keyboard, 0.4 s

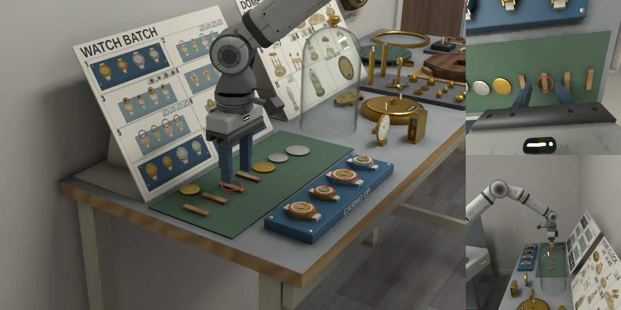R 3 521 1080, 2 100 0, -59 1 -81, 48. Camera 565, 0 41 91, 100 1 0

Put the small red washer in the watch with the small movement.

> a6 f7 w2
